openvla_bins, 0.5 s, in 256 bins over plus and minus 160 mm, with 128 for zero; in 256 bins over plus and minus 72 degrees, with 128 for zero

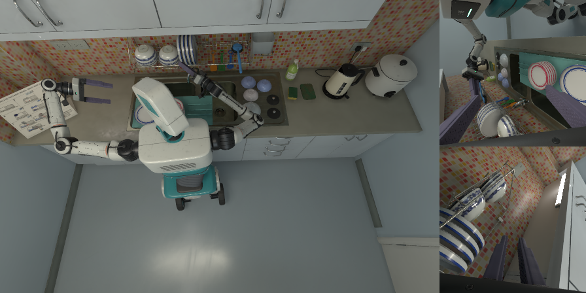R -222 -480 1230, -78 -62 9, -32 25 -91, 20. L -613 -290 1168, 85 2 52, -48 44 76, 128. Base. Camera 1350, -2 -39 -92

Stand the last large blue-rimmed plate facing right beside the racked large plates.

44 207 154 150 162 99 41 128 128 128 128 128 128 255 128 128 128
